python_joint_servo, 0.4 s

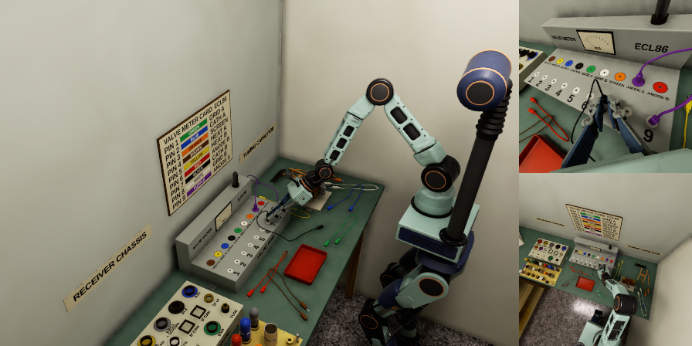R joints 4 42 28 120 162 19 166, 560 275 105, 51 50 -70, 69 -72 -2, 11. Torso joints 379. Base. Camera -159 1411 1226, 47 -68 -56, -83 -56 0
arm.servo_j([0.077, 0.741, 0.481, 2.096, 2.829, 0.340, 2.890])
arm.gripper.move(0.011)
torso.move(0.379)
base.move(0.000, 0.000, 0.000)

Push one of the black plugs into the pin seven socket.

arm.servo_j([0.053, 0.793, 0.455, 2.074, 2.836, 0.358, 2.873])
arm.gripper.move(0.001)
